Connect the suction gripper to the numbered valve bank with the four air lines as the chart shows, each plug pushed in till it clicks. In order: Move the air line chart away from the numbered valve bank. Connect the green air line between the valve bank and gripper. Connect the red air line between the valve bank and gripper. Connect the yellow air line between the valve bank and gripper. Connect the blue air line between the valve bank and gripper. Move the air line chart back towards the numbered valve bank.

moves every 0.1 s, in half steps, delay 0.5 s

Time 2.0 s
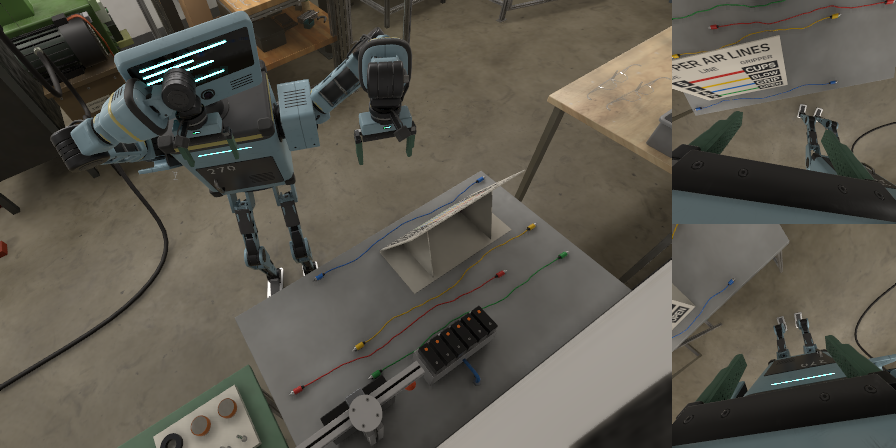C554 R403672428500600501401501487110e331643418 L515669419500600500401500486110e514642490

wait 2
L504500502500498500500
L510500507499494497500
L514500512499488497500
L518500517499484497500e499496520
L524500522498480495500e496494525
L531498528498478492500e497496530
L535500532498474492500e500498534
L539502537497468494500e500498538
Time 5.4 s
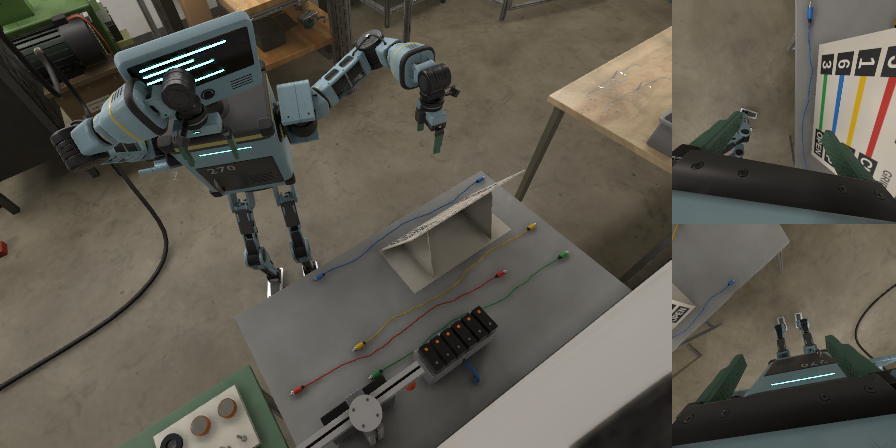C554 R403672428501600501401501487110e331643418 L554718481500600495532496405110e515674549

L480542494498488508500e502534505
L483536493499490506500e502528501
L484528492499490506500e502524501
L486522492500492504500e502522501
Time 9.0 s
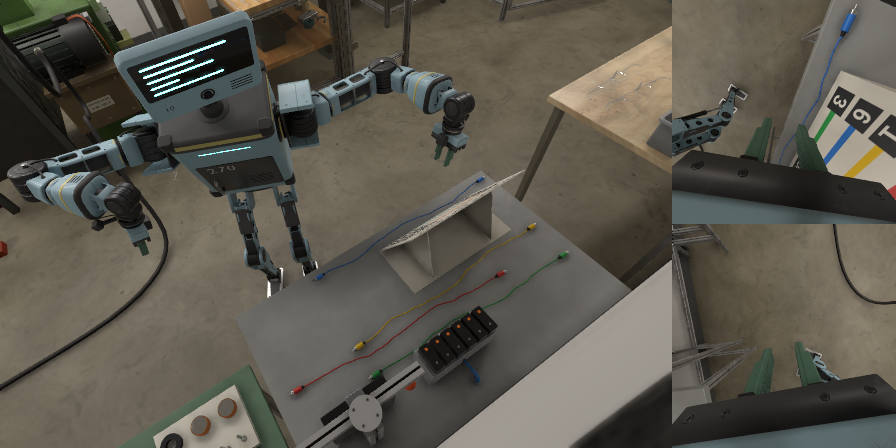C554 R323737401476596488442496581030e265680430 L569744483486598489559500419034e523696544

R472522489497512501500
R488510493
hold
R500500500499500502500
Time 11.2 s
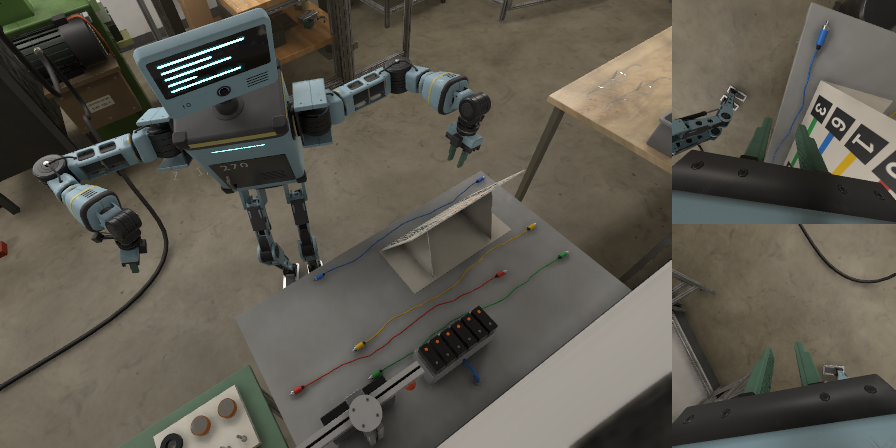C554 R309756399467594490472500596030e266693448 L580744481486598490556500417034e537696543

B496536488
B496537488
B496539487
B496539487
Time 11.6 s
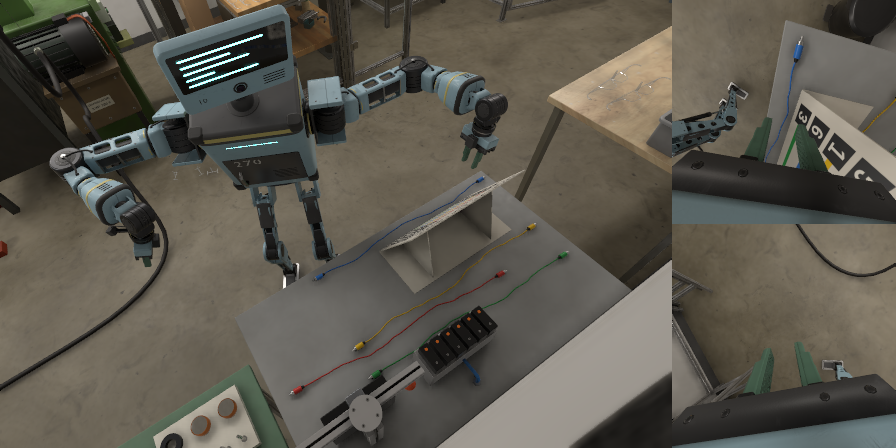C554 R320756405467594491475500597030e277693455 L593744478485598490554500416034e551696542

B496540487
B496540487
B496540487
B496540487
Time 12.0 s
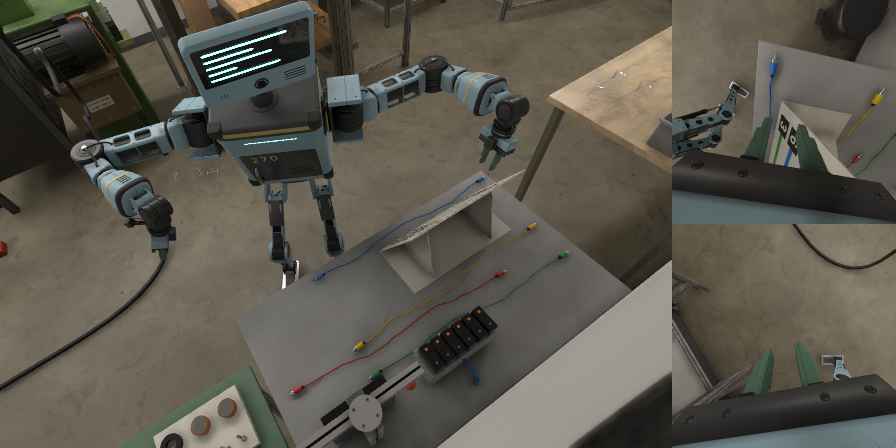C554 R330756411466594492478500598030e291693463 L606744475485598491551500414034e568696540

B496539487
B496539487
B496538488
B496537488
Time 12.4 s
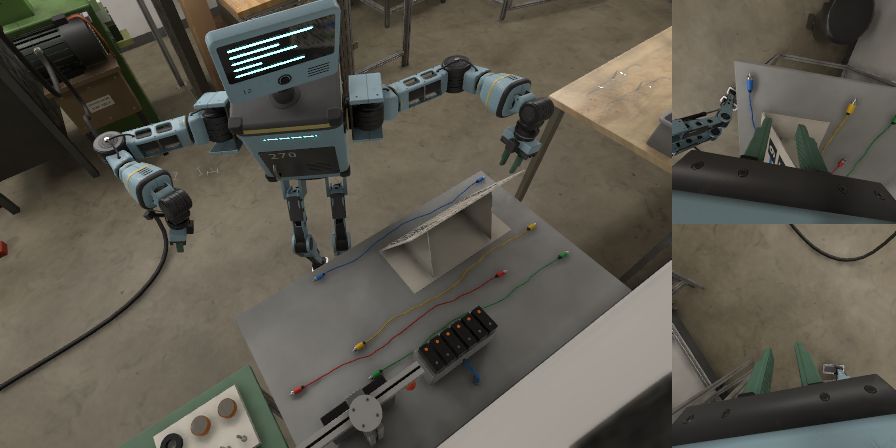C554 R345756418466594494482500598030e306693471 L623744470485598491547500412034e586696536

B496536488
B496534489
B497532490
B497530490
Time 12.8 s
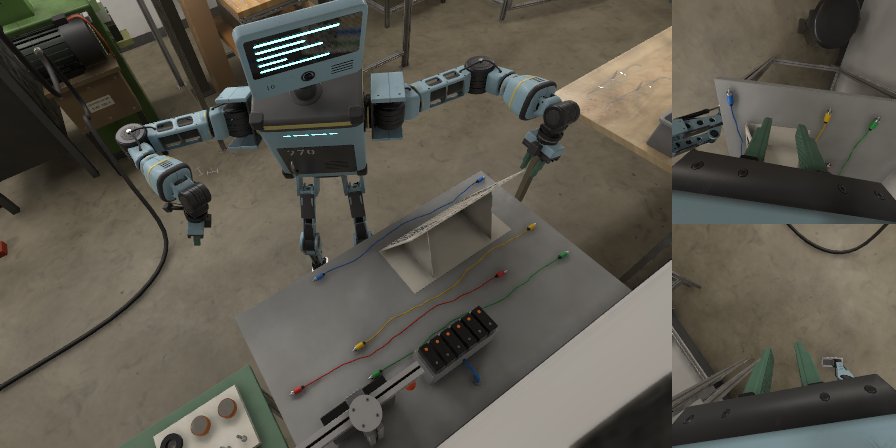C554 R359756423466594495486500599030e322693478 L638744465484598492544500410034e604696533

L498500499 B497529490
B497527491
B498524492
B498522493
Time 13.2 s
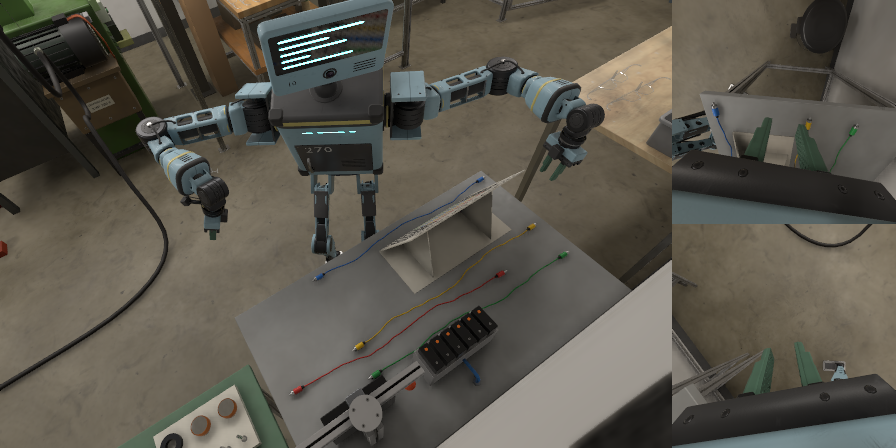C554 R371756428466594496490500599030e336693484 L652744460484598493541500409034e620696529

B498519494
B498516495
B498514496
B499511496
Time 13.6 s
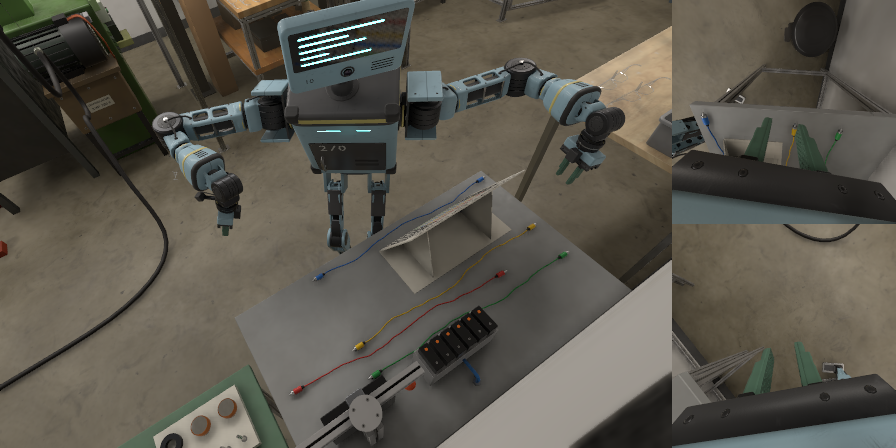C554 R381756432466594497492500600030e348693489 L663744455484598493538500407034e633696525

B499508497
B499505498
hold
hold
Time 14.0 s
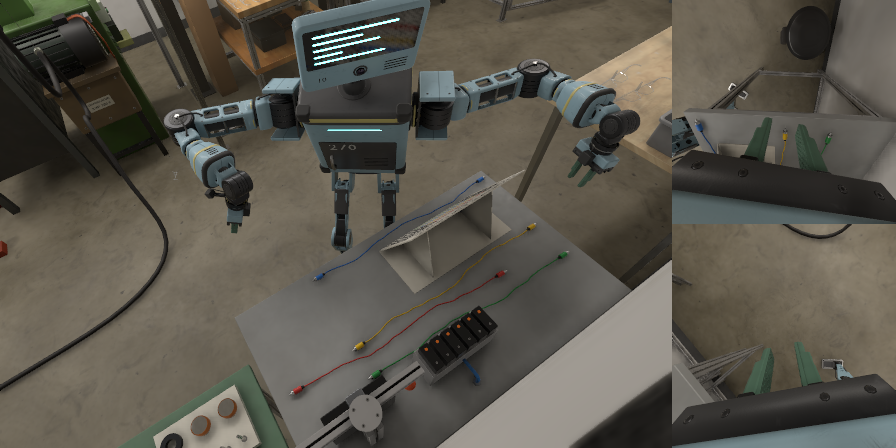C554 R388756434466594498494500600030e356693491 L670744452484598493536500407034e642696523

hold
hold
hold
hold
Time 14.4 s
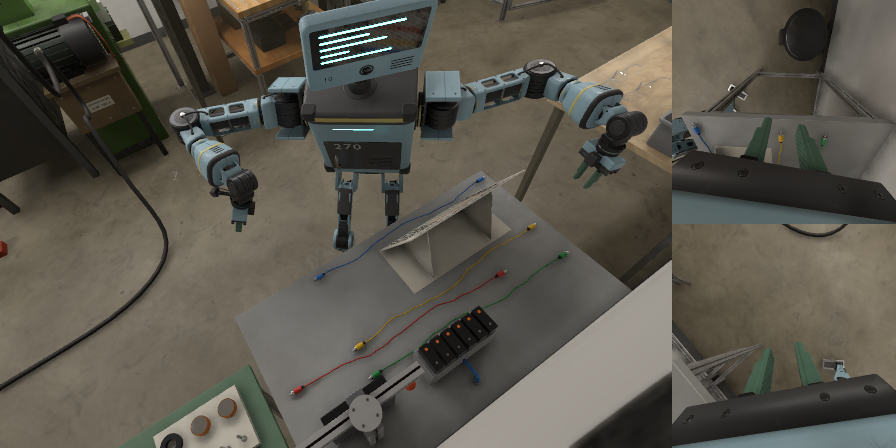C554 R391756435466594498495500600030e360693493 L674744450484598494535500406034e645696521

L496506489500498500500
L492512473
L485524449500496500500
L479534432500492500500
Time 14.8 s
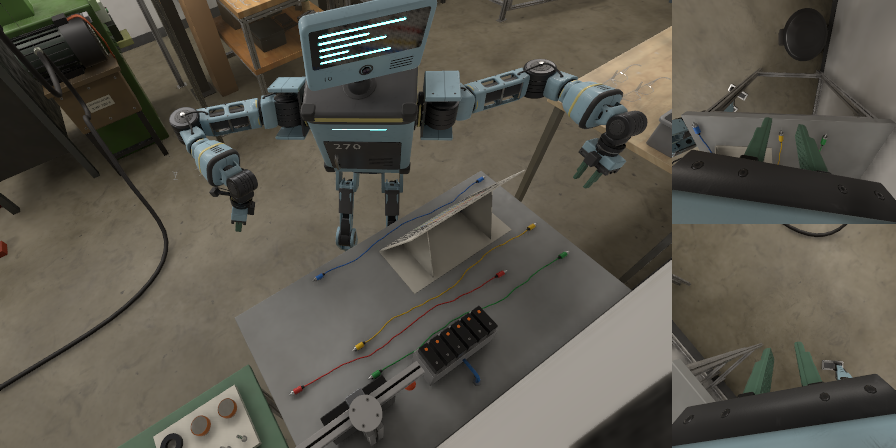C554 R391756435466594498495500600030e360693493 L674744450484598494535500406034e645696521

L472542416500490500500
L470546405500488500500
L469548403500488500500
L471548403500488500500
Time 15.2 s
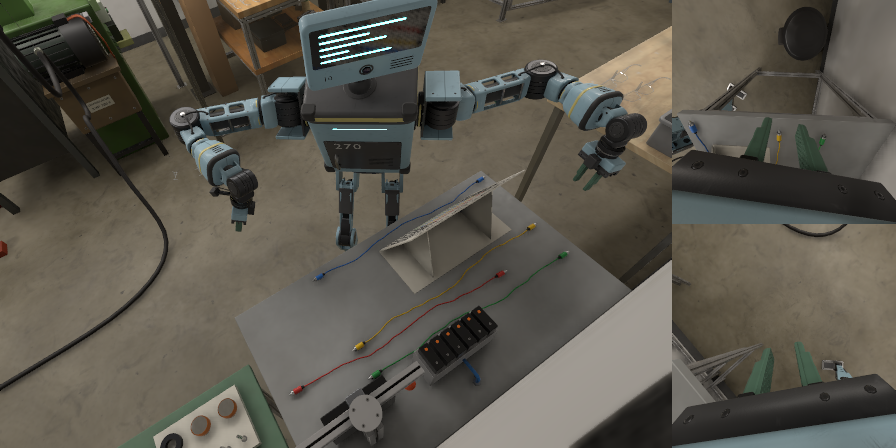C554 R391756435466594498495500600030e360693493 L673745448484598493536500407034e646696520

L473542412500490498500
L477538423498492498500
L482528445498494500500
L490516465500496500500
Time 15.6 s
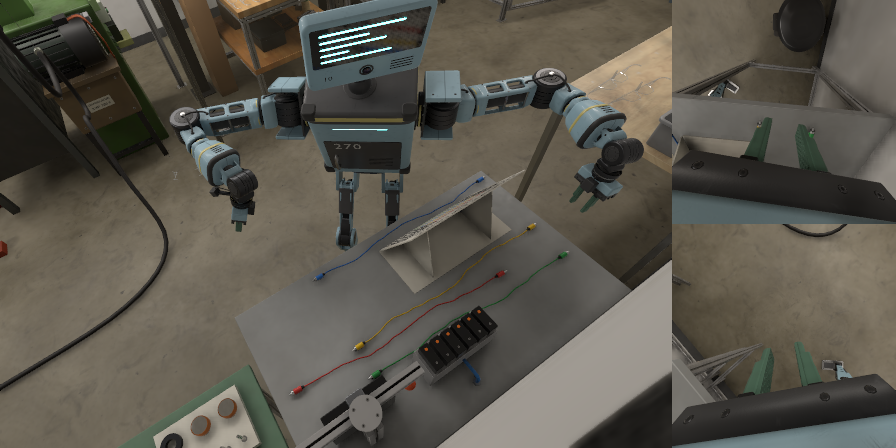C554 R391756435466594498495500600030e360693493 L668753433484598493541500409034e649696506

L496506483
L499502494498498500500
L500500500
L500500502500500500500
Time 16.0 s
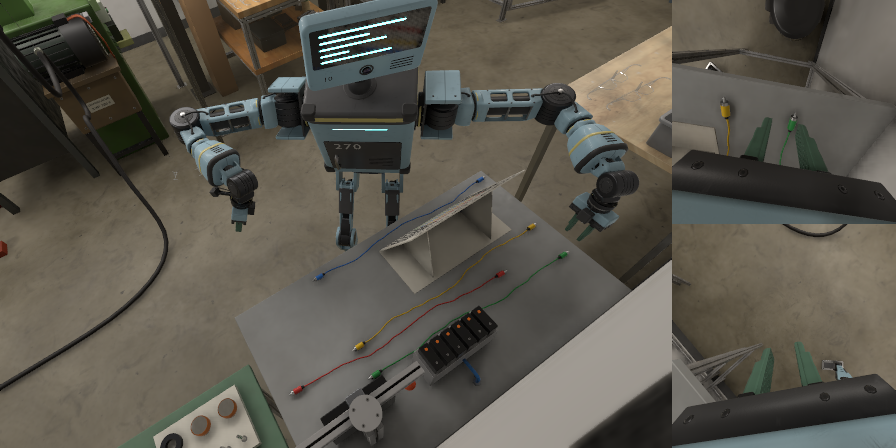C554 R391756435466594498495500600030e360693493 L662763411485599492549500413034e649698489

L498502500
L495512497
L490528491
L484546488
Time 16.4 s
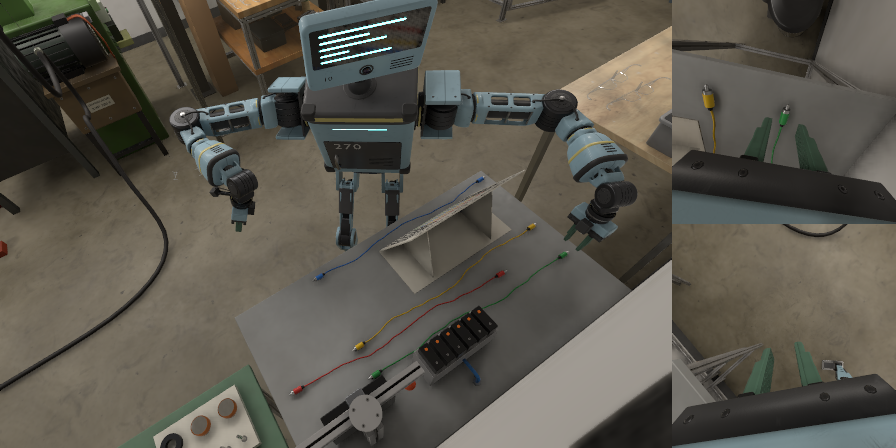C554 R391756435466594498495500600030e360693493 L660765406485598491551500414034e649699485

L484558488
L489554493
L497542497
L500526500
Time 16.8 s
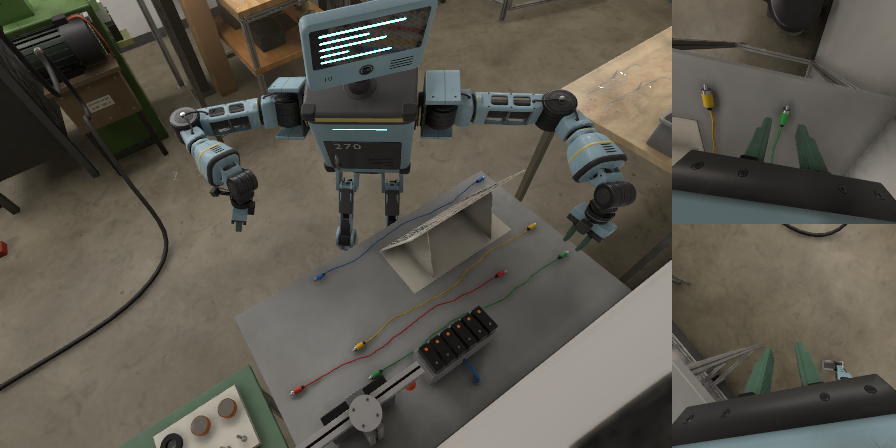C554 R391756435466594498495500600030e360693493 L660766406485598491551500414034e649699484

L500514500
hold
hold
hold
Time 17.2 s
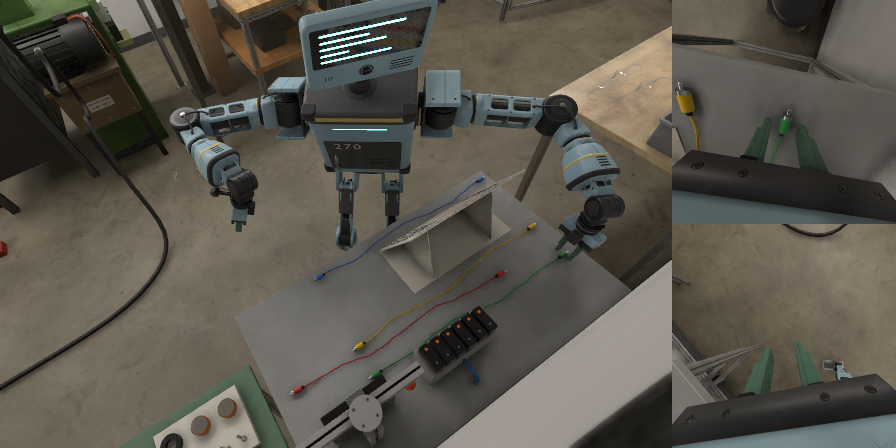C554 R391756435466594498495500600030e360693493 L657777404485598492551500414034e648701480

L500508500
L500504500500500500466
L500502500
hold
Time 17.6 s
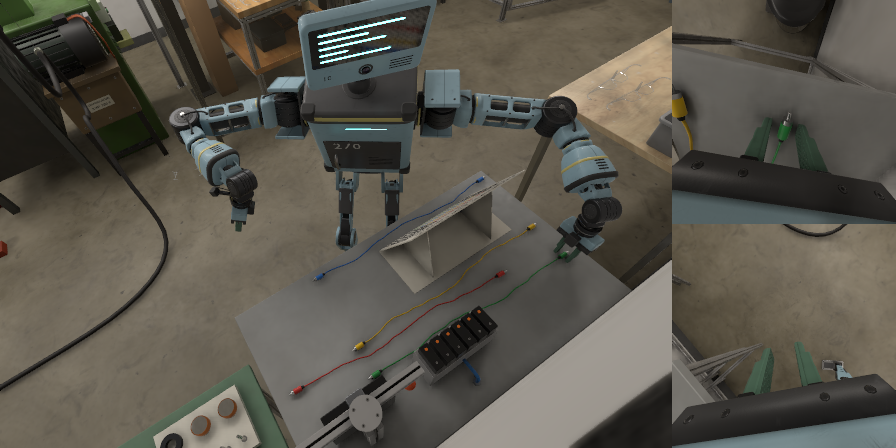C554 R391756435466594498495500600030e360692493 L657779404485598491552500414034e648701479

hold
L500500502
L499494504
L499484506
L497470514
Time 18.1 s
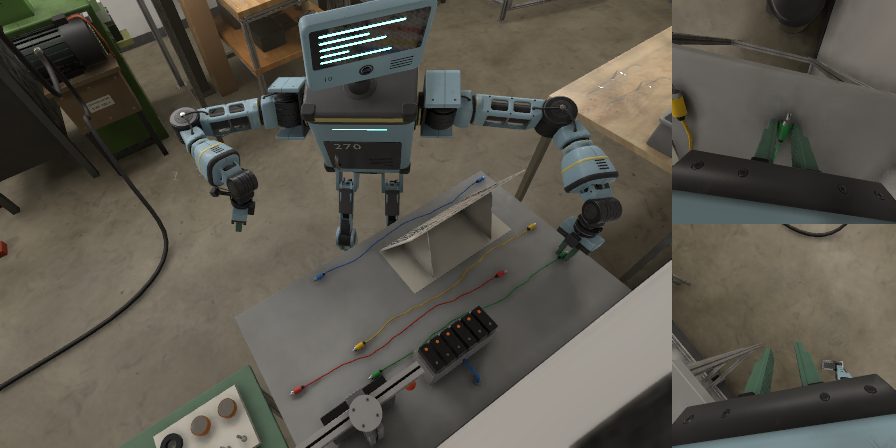C554 R391756435466594498495500600030e360693493 L657779404485599491552500414019e648701480

L496464526
L493468537e508492547
L492480545e506494553
L491502547e503496548
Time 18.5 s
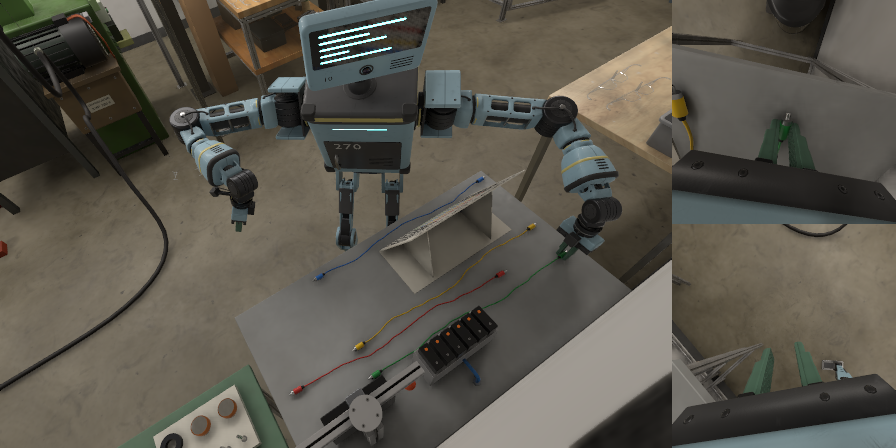C554 R391756435466594498495500600030e360693493 L656779404485599491551500414014e648701480

L494520544e502496535
L495534532e501502523
L498532518e500502508
L500524508
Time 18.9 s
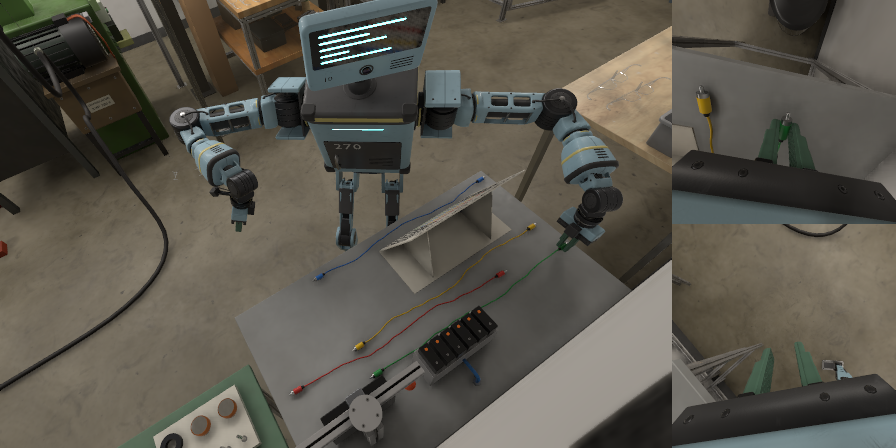C554 R391756435466594498495500600030e360693493 L656772409485599491552500414014e649699487

L499516504
hold
L500502500
hold
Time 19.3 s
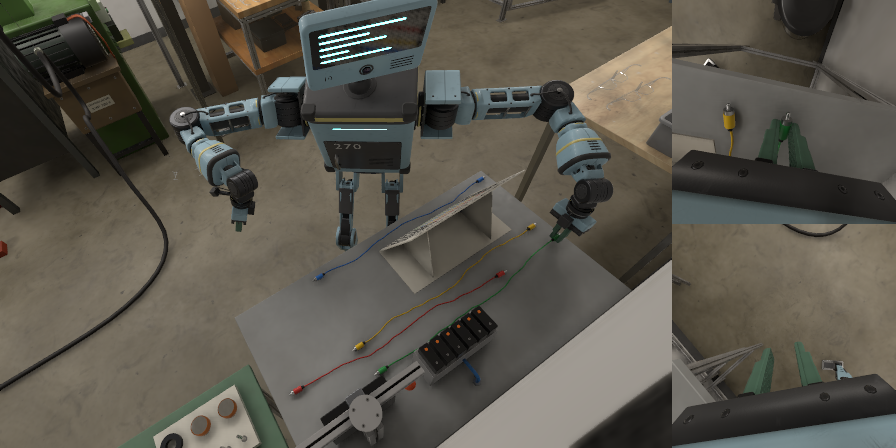C554 R391756435466594498495500600030e360692493 L654776418485599491552500414014e649698496

hold
L500500500500500500516
hold
hold
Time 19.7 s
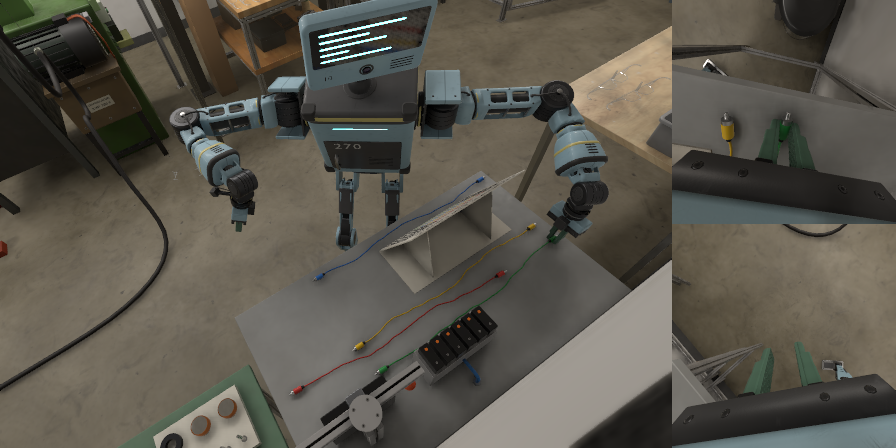C554 R391756435466594498495500600030e360692493 L654779419485598491552500414014e649699495

hold
L500498500
L500486500
L497474503500500502500
L487460513501500506500
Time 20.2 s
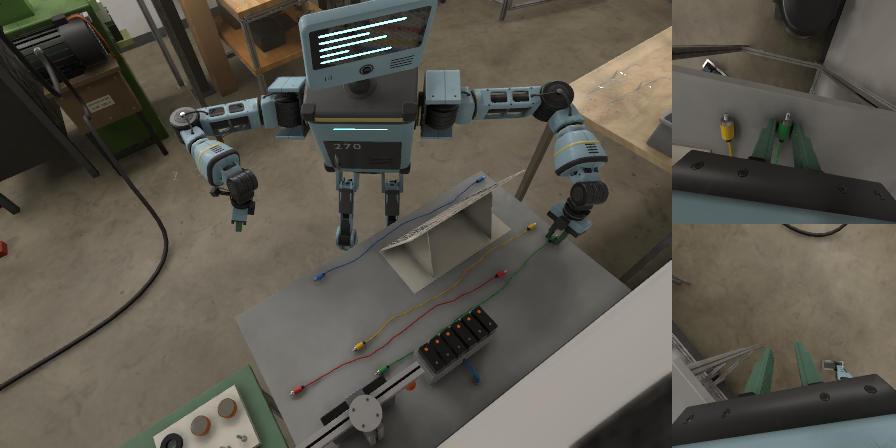C554 R391756435466594498495500600030e360692493 L654779419485598491552500414023e650698495

L475452527499498512526
L457456546499494522500
L443464561499492531500
L432472573500490535500e488502579
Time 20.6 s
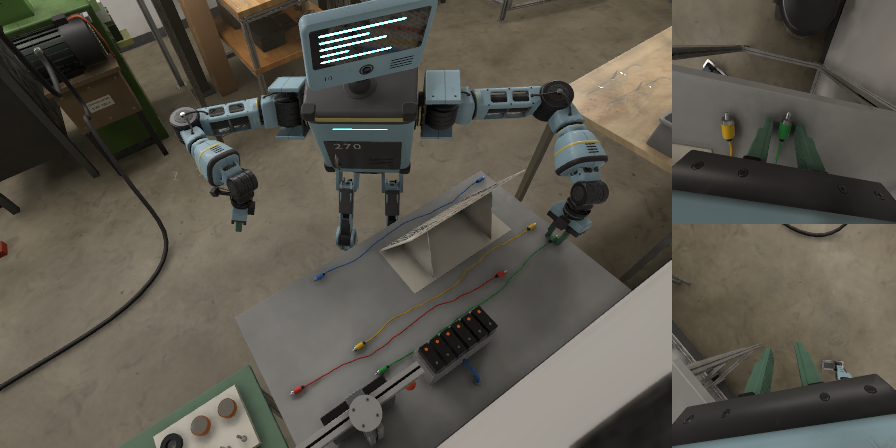C554 R391756435466594498495500600030e360692493 L654778419485598491551500414030e650698496

L429476578502490537500
L430478574501490539500
L433478571499490539500
L436478563499490539500
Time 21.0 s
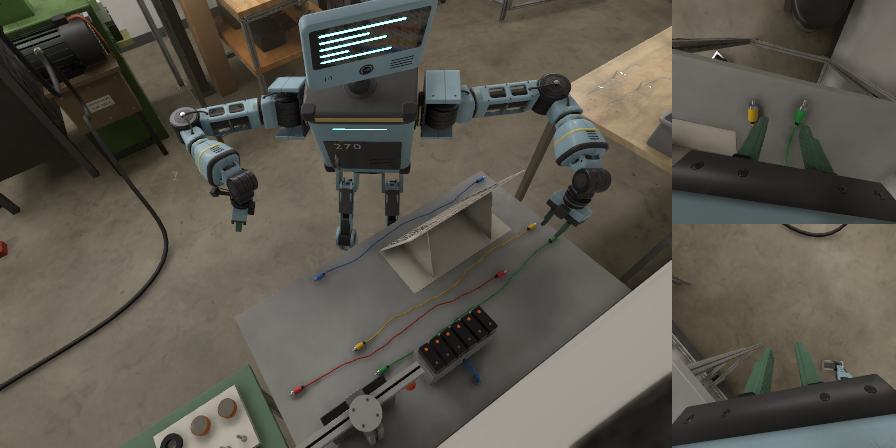C554 R391756435466594498495500600030e360692493 L649769425476597490553504415051e649697504

L442478557501490541500e477512556
L446476549501490541500e476518552
L451476544499490539500e475516548
L450480540500490537500e476512542
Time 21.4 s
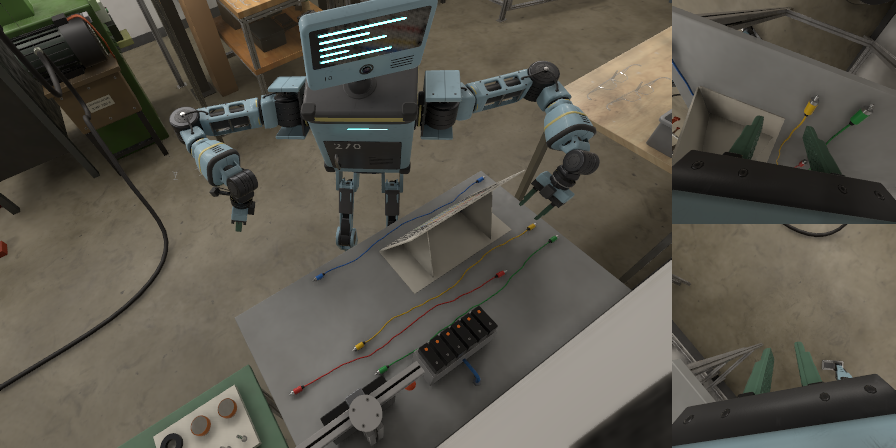C554 R391756435466594498495500600030e360692493 L634763441453587488556519419056e646697521

L447484535500492535500e477516540
L439498523500494527500e481518529
L432514509500496518500e488516518
L425528495500498510500e497514503
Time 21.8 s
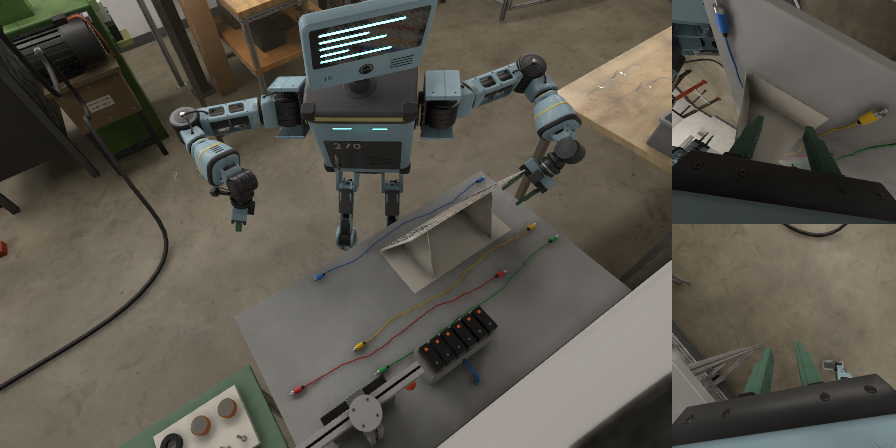C554 R391756435466594498495500600030e360692493 L621758453431570483554535423056e640699534

L429534486e504516493
L446528486e507512487
L467518490500500500500
L484510496
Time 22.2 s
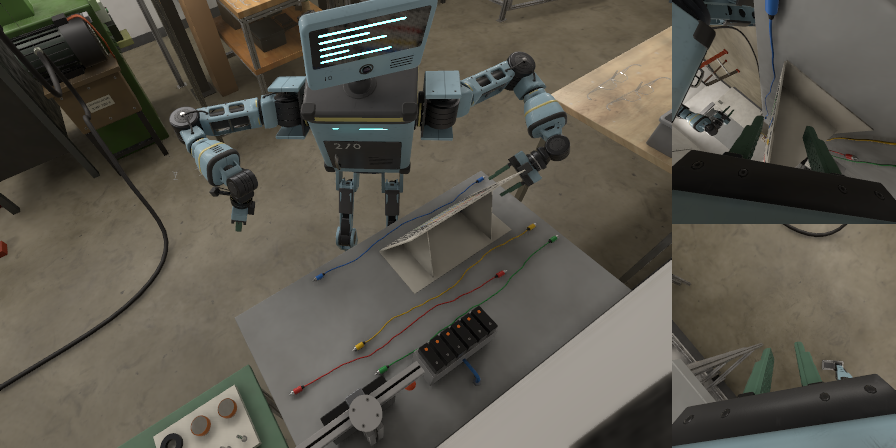C554 R391756435466594498495500600030e360692493 L609756460417552478549547426056e635702543

hold
hold
hold
L500500500500500500460
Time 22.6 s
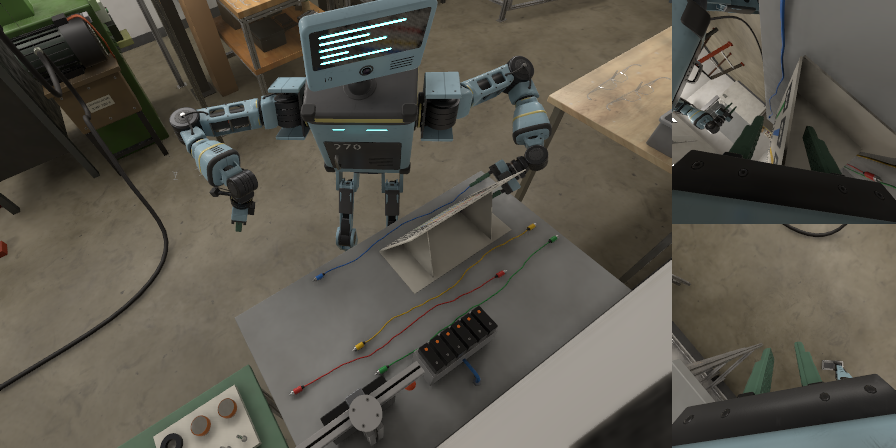C554 R391756435466594498495500600030e360693493 L595762458415548478547549427056e636705542

L500500500500500500460
L500500500500500500460
L500500500500500500460
L500500500500500500473
hold
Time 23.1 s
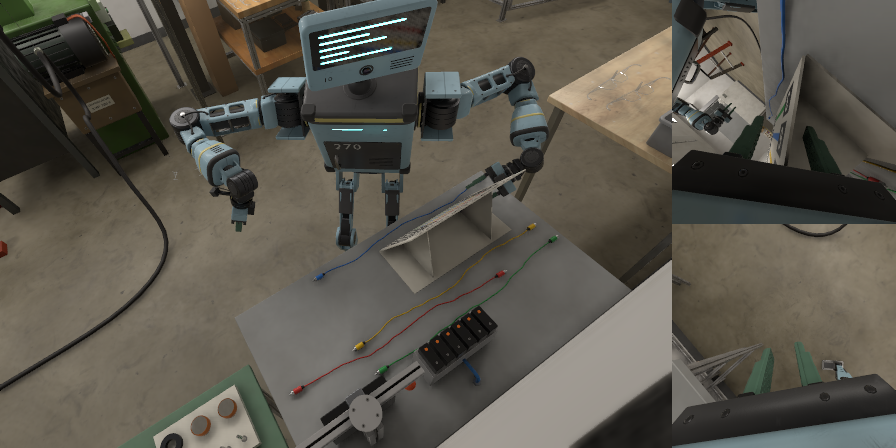C554 R391756435466594498495500600030e360693493 L593763458415548477547549427056e636705541

hold
hold
hold
hold
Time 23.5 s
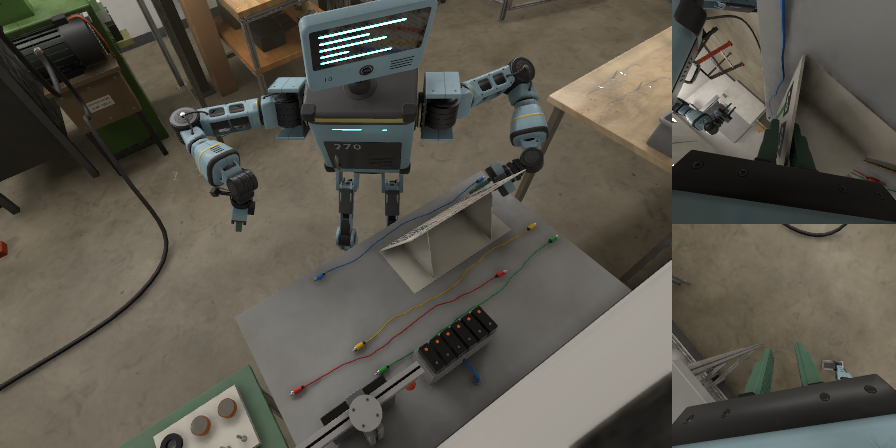C554 R391756435466594498495500600030e360693493 L593763458415548477547549427007e636705541

L500490500
L500476498
L500462500
L500452500
L500456500
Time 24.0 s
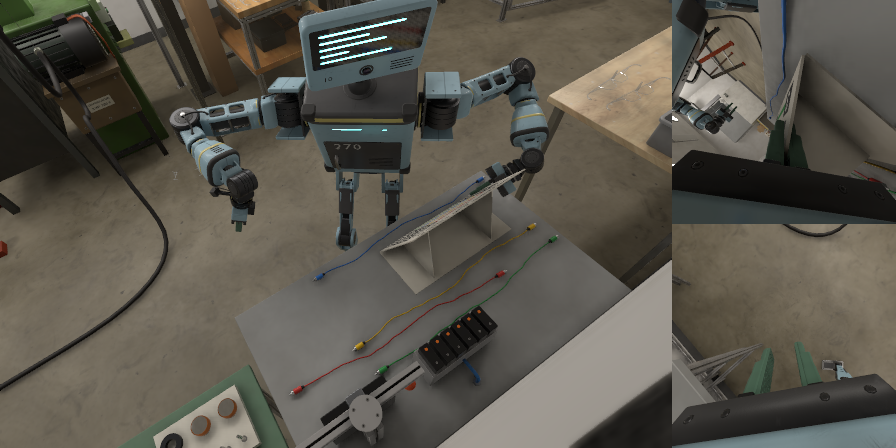C554 R391756435466594498495500600030e360693493 L593763458414547478546550427003e636705541

L498468500e493502511
L498482500
hold
L500498500497500503500
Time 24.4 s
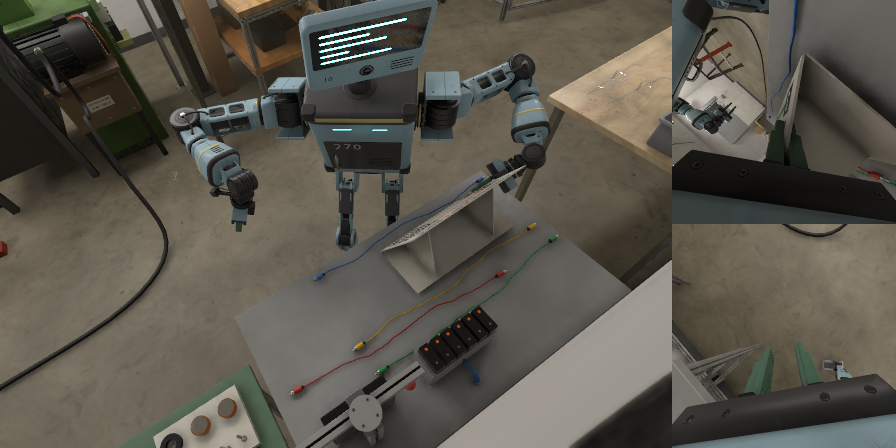C554 R391756435466594498495500600030e360693493 L593757458416549478548549427003e636703542

L500498500497500505500
hold
hold
hold
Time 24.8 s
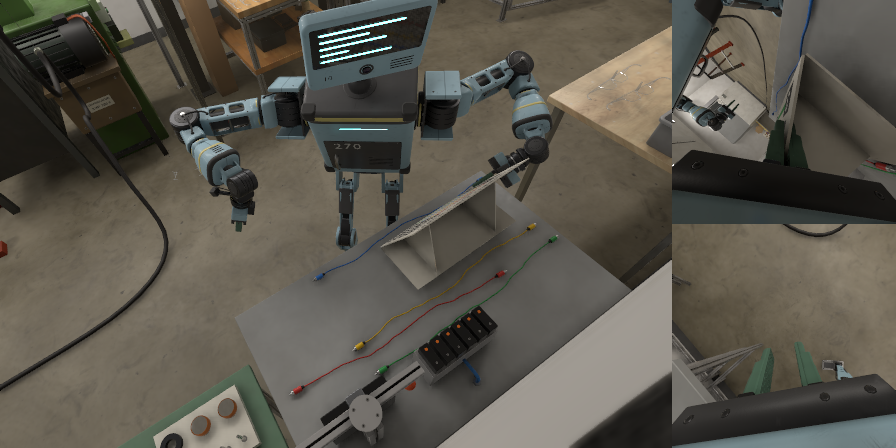C554 R391756435466594498495500600030e360692493 L593752458416549478548549427003e635701544

B502504500
L500498500495500503500 B506510500
B510518500
B514525500
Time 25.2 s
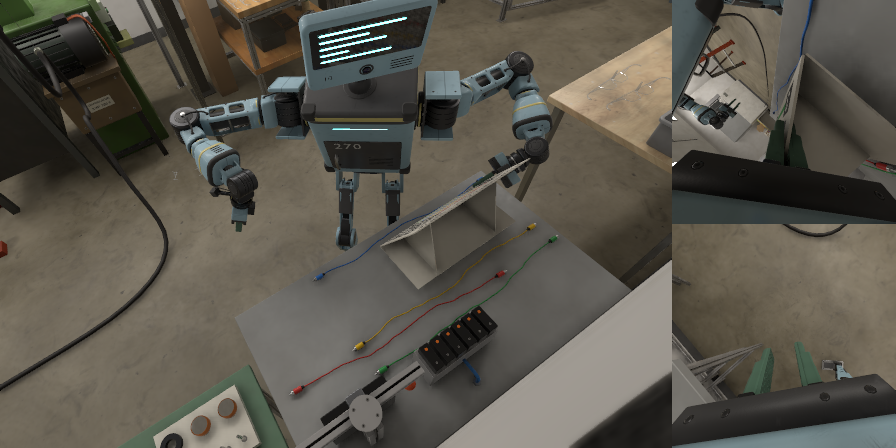C554 R391756435466594498495500600030e360692493 L593752458415548478547550427003e635702544

L503500497 B517530500
B518532500
B518533500
B518531500
B517528501
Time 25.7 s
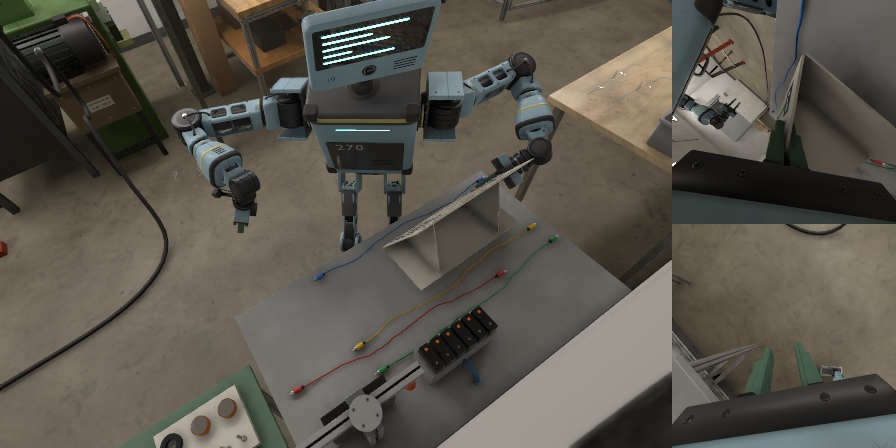C554 R393756433466594498495500600030e364692490 L595751457415547477547549427003e638702541

B514524501
B510518500
B506511500
hold
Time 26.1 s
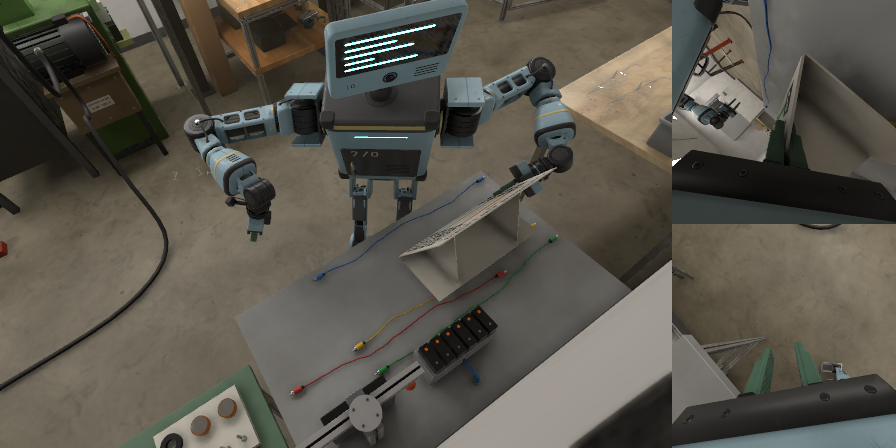C554 R407756423466594498495500600030e376692481 L609752446415547477547549427003e651702532

hold
L506496510 B500500500
L519498515
L539500517
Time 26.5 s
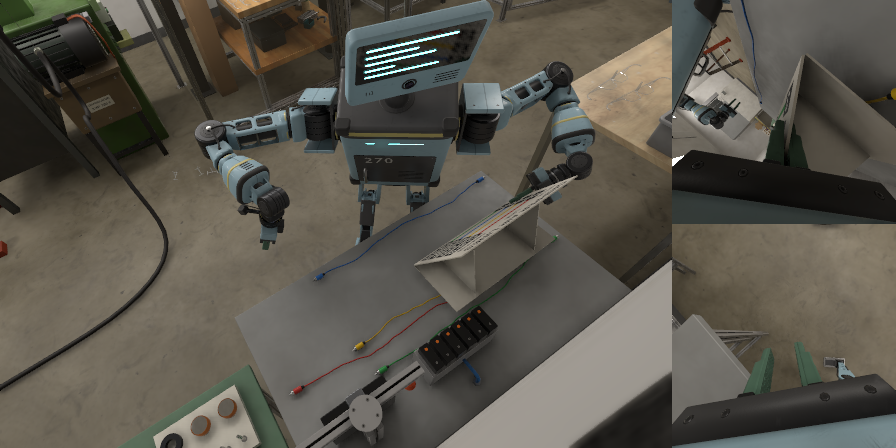C554 R418756415465594499495500600030e386692473 L619752438415547477547550427003e660702525

L552500516
L556500497e509504488
L561502469e525512465
L564506437e540516435
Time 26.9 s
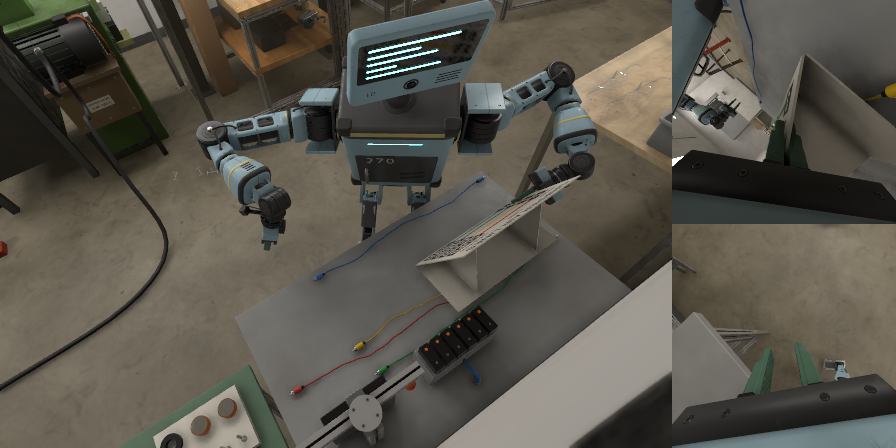C554 R418756415466594498495500600030e387692472 L620751439415547477547549427003e661702525

L563508414e546520414
L561508405e545516404
L559508403e537514404
L559510405e532510397
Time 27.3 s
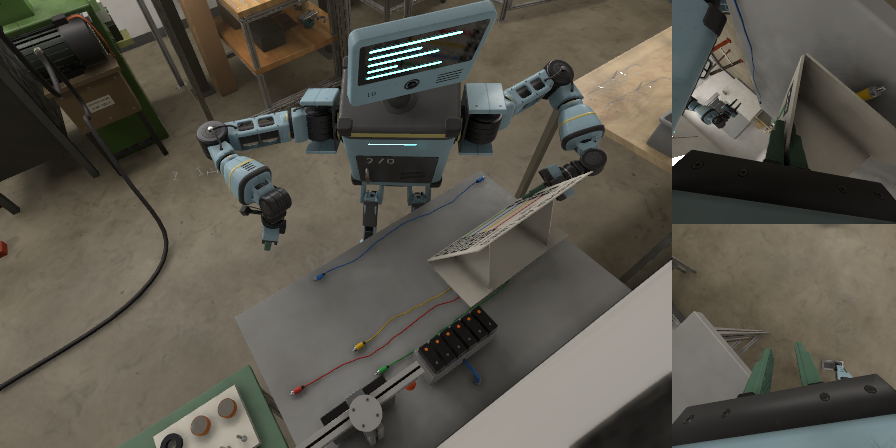C554 R418756415466594498495500600030e387692472 L630752441415547477547549427003e661701525

L556508406e523504399
L552514418
L542526436
L527522455
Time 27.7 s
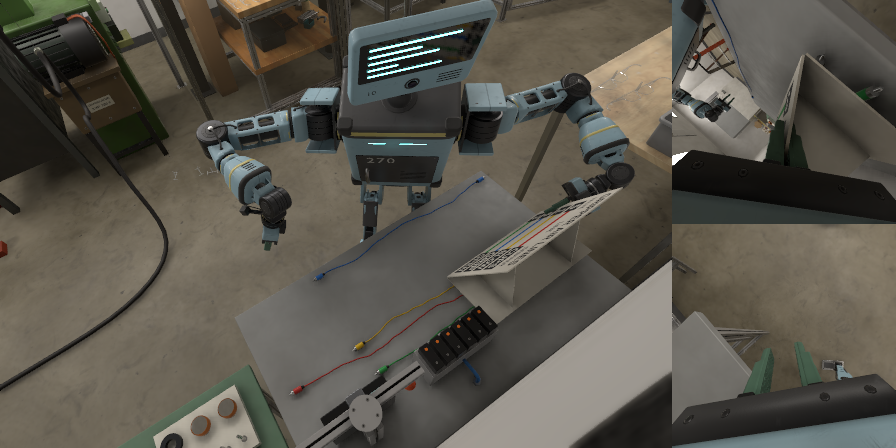C554 R419755414466594498495500600030e387692472 L643753427414547477546550427003e670704508

L516530473
L507524487498500500500
L503516495
hold
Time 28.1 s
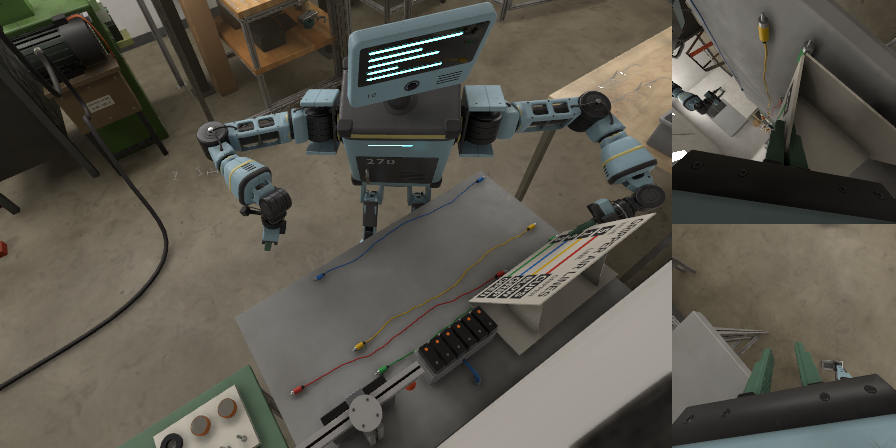C554 R418756415466594499495499600030e387693472 L657757406414547477546550427003e676705485

hold
hold
L500504500501500496537
hold
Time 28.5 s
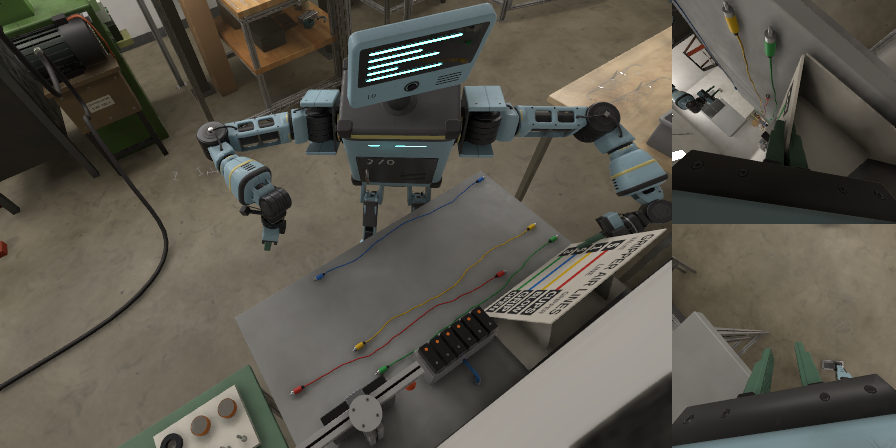C554 R418756414466594498495500600030e387693472 L661762399415547477547550427003e676705474

hold
hold
hold
hold
